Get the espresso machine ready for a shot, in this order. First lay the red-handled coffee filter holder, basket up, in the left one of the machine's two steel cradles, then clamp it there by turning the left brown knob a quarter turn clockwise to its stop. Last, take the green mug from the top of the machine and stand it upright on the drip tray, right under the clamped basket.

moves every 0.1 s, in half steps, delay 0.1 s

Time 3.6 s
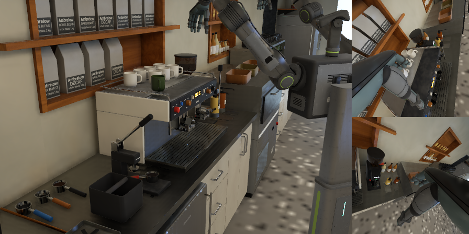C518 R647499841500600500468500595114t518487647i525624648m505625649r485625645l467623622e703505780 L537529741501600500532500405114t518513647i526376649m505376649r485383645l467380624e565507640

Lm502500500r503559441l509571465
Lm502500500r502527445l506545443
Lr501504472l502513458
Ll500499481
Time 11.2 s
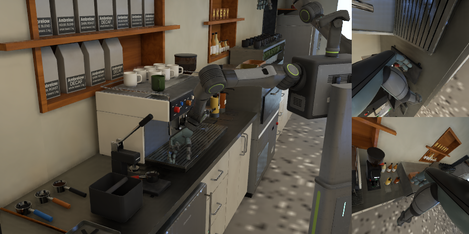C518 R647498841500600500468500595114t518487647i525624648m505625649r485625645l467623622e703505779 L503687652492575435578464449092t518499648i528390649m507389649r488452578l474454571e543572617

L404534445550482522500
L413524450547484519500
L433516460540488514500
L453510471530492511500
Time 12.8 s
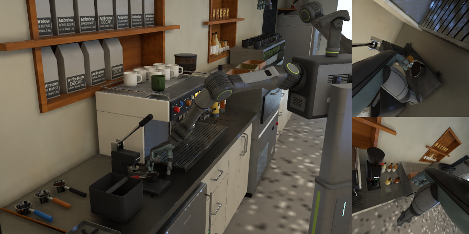C518 R647498841500600500468500595114t518487647i525624648m505625649r485625645l467623622e703505779 L480696645486593466584493446092t518499648i528390649m507389649r488452578l474454571e549578608

L464516522508524494500
L468526522508522496500
L474536517506516500500
L484546512504510501500
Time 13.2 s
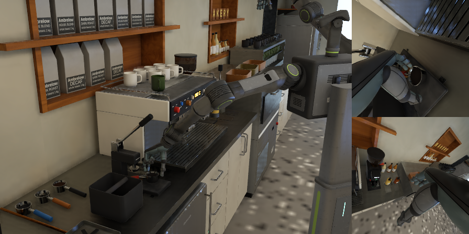C518 R647498841500600500468500595114t518487647i525624648m505625649r485625645l467623622e703505779 L473700650485595472575492435092t518499648i528390649m507389649r488452578l474454571e549587608

L492546506
L499532502
hold
hold
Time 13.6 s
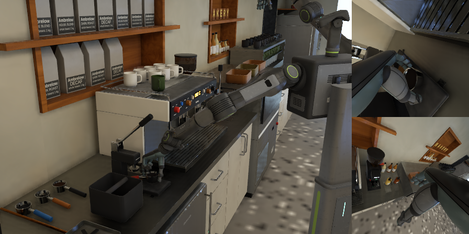C518 R647498841500600500468500595114t518487647i525624648m505625649r485625645l467623622e703505779 L471708651484595473573493432092t518499648i528390649m507389649r488452578l474454571e552601607

Lt500498500i500502500m500501500
Lt500494500i500506500m500505500
Lt500491500i500509500m500508500
Lt500490500i500510500m500510500
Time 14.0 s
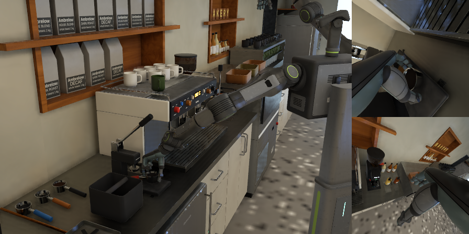C518 R647498841500600500468500595114t518487647i525624648m505625649r485625645l467623622e703505780 L471708651484595473573493432084t518496648i528394649m507393649r488452578l474454571e552602607

Lt500490500i500510500m500511500
Lt500490500i500505500m500511500
Lt500497500i500505500m500505500
Lt500497500i500504500m500503500
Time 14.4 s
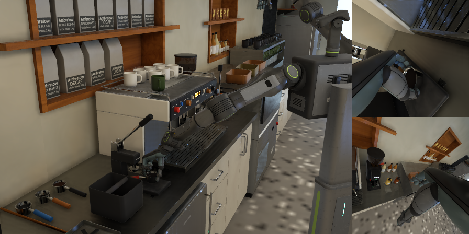C518 R647498841500600500468500595114t518487647i525624648m505625649r485625645l467623622e703505779 L471708651484595473573493432060t518484648i528405649m507407649r488452578l474454571e552602607

Lt500496500i500502500m500502500l501500499
Lt500487499i500506500m500506499r500500497l501500497
Lt501478497i499510499m500510498r500500496
Lt501482497i499509499m500508498l501500497
Li499510499m500510498r500500497l501499497
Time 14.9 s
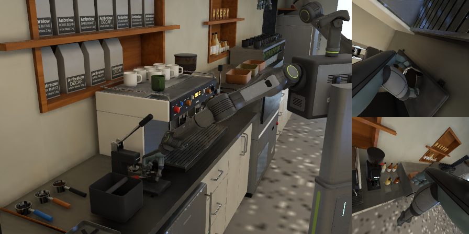C518 R647498841500600500468500595114t518487647i525624648m505625649r485625645l467623622e703505779 L471708651484595473573493432055t518481648i528407649m507409649r488452575l475453568e552602607

Lt501487498i499508499m500508498r500500497l501499497
Lt501490499i499507499m500506499r500500497l500500497
Lt500492499i500505499m500505499r500499497l500500497
Lt500493500m500504500r500499497
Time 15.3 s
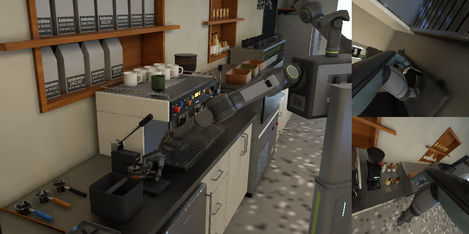C518 R647498841500600500468500595114t518487647i525624648m505625649r485625645l467623622e703505779 L471708651484595473573493432056t518482648i528407649m507409649r489452571l475453564e552602607

Lt500494500i500504500l500499498
Lm500503499r499499498
L506496500t501495499i499503500r499498500l500499500
Lm500502499l500500501
Lr500500502l500500502
Lt500494500i500504500m500503500
Lt500493500i500505500r500500499l501500500
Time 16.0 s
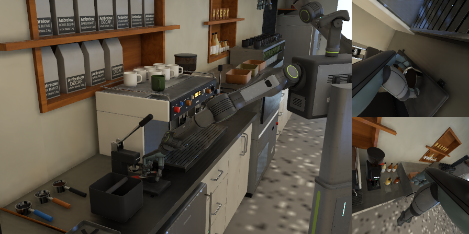C518 R647498841500600500468500595114t518487647i525624648m505625649r485625645l467623622e703505779 L471708651484595473573493432056t518482648i529407650m507409650r488450570l474452564e552602607

Lm500504499
Lt501486498i499508499m500507498r500500499
Lt502475496i498513498m500512497
Lt503466492i498518496m500516495r500499499l500499499
Lt503467493i498517497r500499498l500499498
L507494498500496500500i498517497
L511494497500490500500t503469493m500515496r500499498
L516492495500480500500t502471493i498516497m500514496l500499499
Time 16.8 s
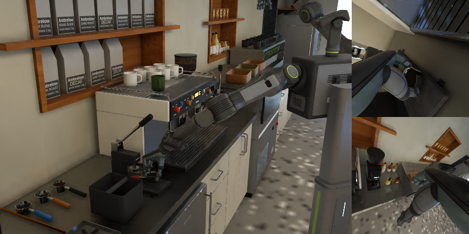C518 R647498841500600500468500595114t518487647i525624648m505625649r485625645l467623622e703505779 L471708651484595473574493433054t518481648i528408649m507410649r488450568l474451562e552601607

L521490492500470500500t502472494
L524488489500460500500t502473495i498515498m500513497
L524490489500452500500t502474495
L525492487499446502500i499514498m500512497
